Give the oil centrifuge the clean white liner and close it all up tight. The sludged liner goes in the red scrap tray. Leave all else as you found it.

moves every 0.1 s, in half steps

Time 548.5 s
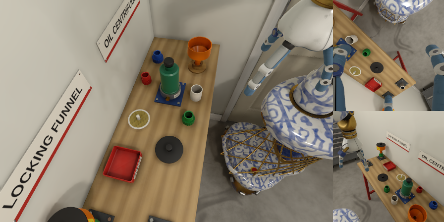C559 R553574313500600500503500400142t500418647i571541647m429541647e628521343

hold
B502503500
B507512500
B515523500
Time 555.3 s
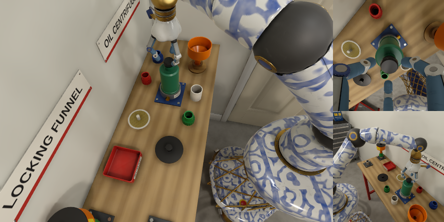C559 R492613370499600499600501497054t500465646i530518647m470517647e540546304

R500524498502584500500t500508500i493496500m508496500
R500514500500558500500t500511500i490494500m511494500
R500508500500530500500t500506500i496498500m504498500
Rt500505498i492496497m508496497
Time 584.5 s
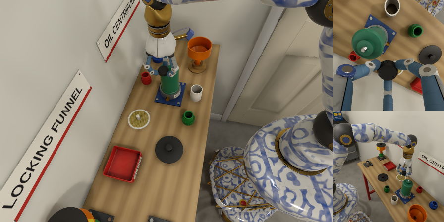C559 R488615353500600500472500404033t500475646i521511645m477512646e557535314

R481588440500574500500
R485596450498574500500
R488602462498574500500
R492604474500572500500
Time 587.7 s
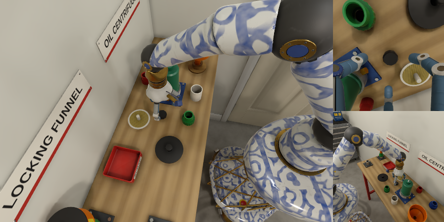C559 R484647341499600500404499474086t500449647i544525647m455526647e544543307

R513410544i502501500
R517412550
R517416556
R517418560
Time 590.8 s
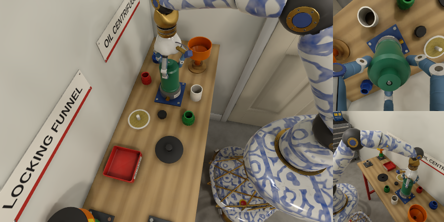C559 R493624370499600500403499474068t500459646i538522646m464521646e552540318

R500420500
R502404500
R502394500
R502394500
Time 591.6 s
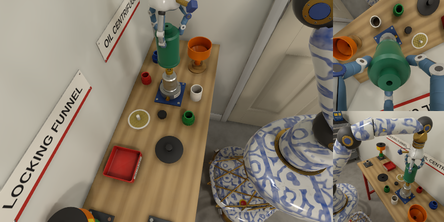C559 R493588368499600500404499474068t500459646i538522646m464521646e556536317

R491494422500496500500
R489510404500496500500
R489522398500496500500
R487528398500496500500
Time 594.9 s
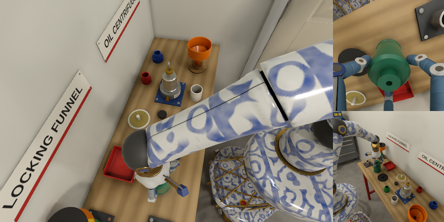C559 R482640273499600500409499460072t500457646i539523647m463522647e552536283

Rt500498500i502501500m499501500
Rt500495500i505502500m495503500
Rt500492500i507504500m492504500
Ri505503500
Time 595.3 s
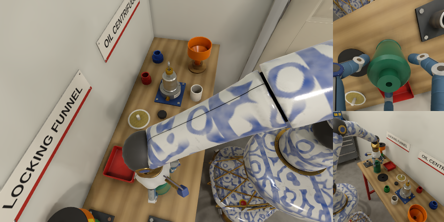C559 R482640273499600500409499459082t500451646i543525647m458525646e552536282

Ri502501500m496502500
R500492500
R500478500t500501500m501500500
R500458500500504500500t500507500i495497500m506497500
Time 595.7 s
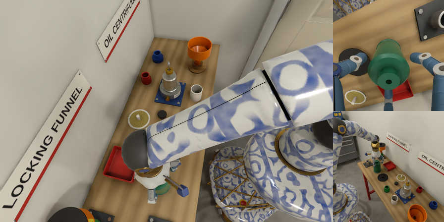C559 R482638273499600500409499459089t500448646i546526647m455526646e553535283

R500438502500510500500t500512500i490494500m510494500
R502430514500524500500t500512500i489494500m510494500
R506434534500542498500t500512500i490494500m510494500
R507444558500560498500t500511500i489494500m510494500
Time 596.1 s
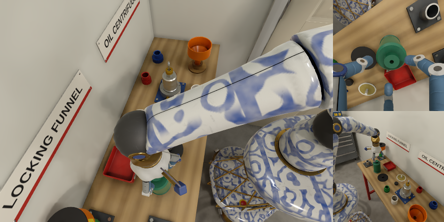C559 R483624276499600500403499477064t500461646i535520647m465521647e559532284

R509452582500574500500t500501500i498499500m501499500
R513462596500580500500t500511497i485491495m515491495
R513468600500582500500t500502500i498499500m502499500
R511474602500582500500t500503501i497498501m503498501
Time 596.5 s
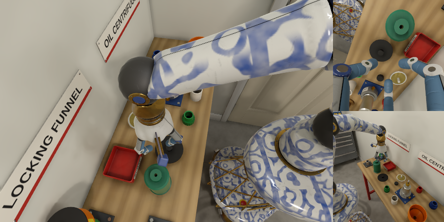C559 R485616296499600500406499534041t500471645i524514645m476514644e563529289

R513478604500582500500t500506499i491495498m509495498
R513480604500582498500t500521492i473485487m526485487
R513484604500582498500t500505499i494497498m506497498
R513486606502582500500t500493503i510506504m491505504
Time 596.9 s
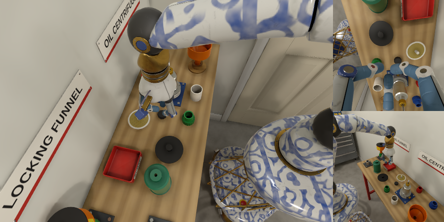C559 R487611318499600499444500583009t500483641i509505639m491505639e562529293

R515488606502582500500i517510507
R513490604500580500500i511506504
R511492604500580500500
R511496606502582500500m498501500
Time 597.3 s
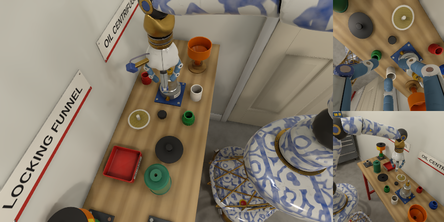C559 R490609342499600499502501600042t500471647i525515646m475514647e558532298

R513498606502582500500
R513502600500576500500
R511506594500568500500
R509512572502552500500e468530526
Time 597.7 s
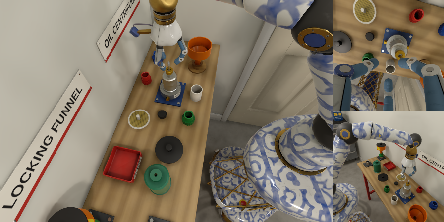C559 R493609364499600499556501583043t500470647i526515647m474515646e550538307

R505516544502534500500e478520514
R502512520502518500500
hold
hold
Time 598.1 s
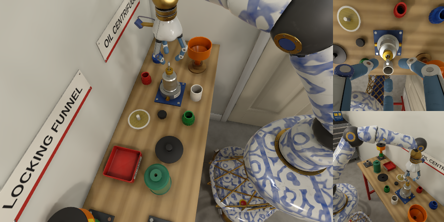C559 R493612370500600500570500572043t500470647i526515647m474515646e546541309

R500498498500500500500
hold
R500502500500506500500
R498508498500530500500
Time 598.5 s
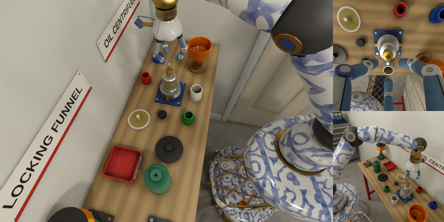C559 R493612370500600500571500570043t500470647i526515647m474515646e546541309

R498520498500558500500
R498538500500584500500
R498552500500598500500
R498556500500604500500
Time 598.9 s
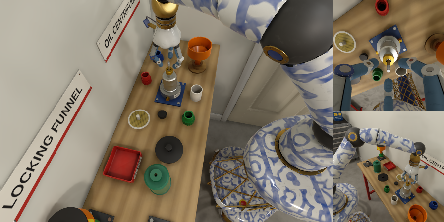C559 R493620370500600500598500520044t500470647i526515647m474515646e542544306

R500554500500602500500t500504500i497498500m503499500
R500540500500588500500t500509500i492496500m508496500
R500524500500568500500t500512500i489494500m510494500
R500512500500538500500t500502499i498499499m502499499
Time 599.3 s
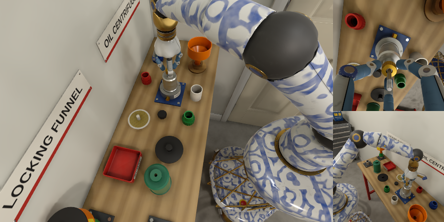C559 R493628370500600499592500461034t500476647i522513647m478513647e537549304

R500506500t500507497i491494496m509495496
Rt500514493i482490490m517490491
Rt500521490i475485484m525486485
Rt500519491i476486485m523486486
Rt500518491
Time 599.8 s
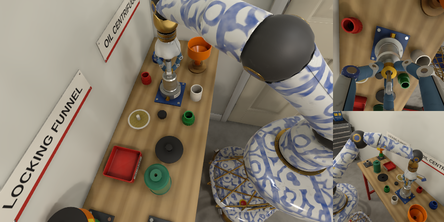C559 R493629370500600499588500452023t500482645i517510645m483510645e536550304

R500498500500494500500t500514493i481489489m518489490
R500498500500468500500t500512495i483490491m516491492
R500498500500438500500
R500498500500412502500
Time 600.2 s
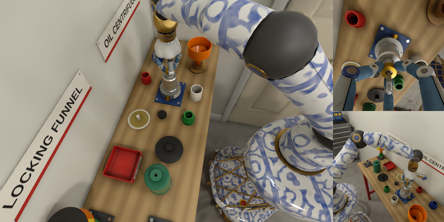C559 R493629370500600499597500474023t500481646i517510646m482510645e538548305

R500500500502396502500t500513493i482489490m518490490
R500500500502390500500t500515492i480488488m520489488e516488512
R500500500500390500500t500517491i478487487m523488487
R500500502500390500500t500518491i477486486m524488486
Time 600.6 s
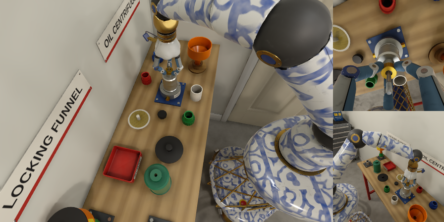C559 R493629370499600500586501551023t500482645i517510645m482510645e542545308

R502498502500388500500
R502498502500388500500i478486486
R502500502500388500500
R500500502500388500500
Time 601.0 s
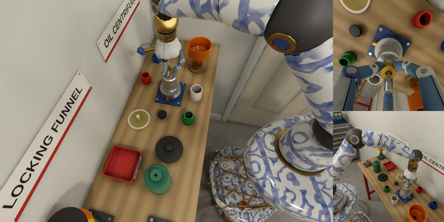C559 R493629370500600500519500598023t500481646i517510645m482510645e546543312

R500500502500390500500
R500500502500390500500
R500500504500388500500
R500500504500388500500
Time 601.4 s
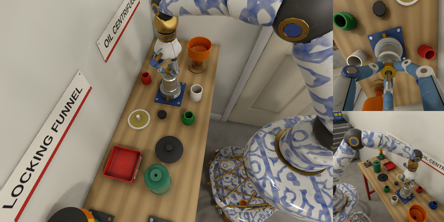C559 R493629370500600500440500580023t500481646i517509645m483510645e549541316

R500500502500390500500
R500500502500390500500
R500500502500388500500
R500500502500388500500
